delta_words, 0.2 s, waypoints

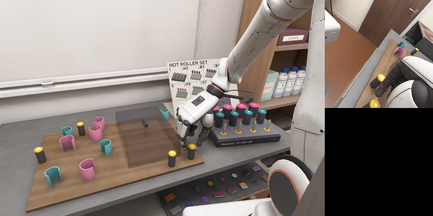R 120 452 564, 0 100 -1, -93 0 -38, 18, tips 21 39 176, 22 95 178, 9 61 105, -14 57 94, -31 55 84. Base. Camera 540, 1 47 88, 100 -2 0

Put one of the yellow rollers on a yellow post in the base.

R down 15 away 1 tipaway 0t500500500i500500500m500500500r500500499l500500500 B500500500
